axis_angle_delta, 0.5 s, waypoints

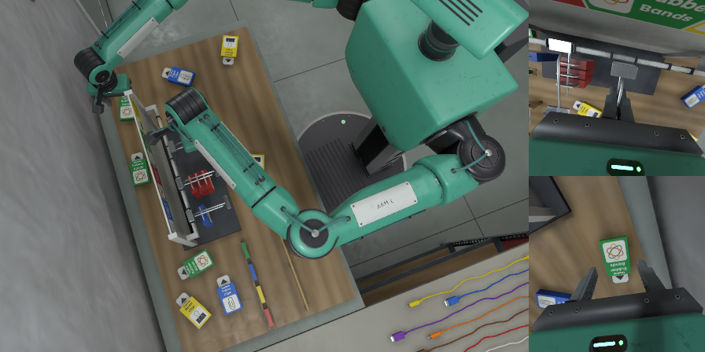R 763 -395 952, 0 0 -100, 94 -33 0, 68. L 625 -120 1087, 16 -1 -99, -9 -100 0, 3. Base. Camera 595 251 2051, -11 -21 -97, -90 44 1

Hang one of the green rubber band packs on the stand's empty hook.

right position: -0.1 0.1 -0.7
left position: 0.7 0.0 -0.5; gripper: 0.0
base: 0.0 0.0 0.0
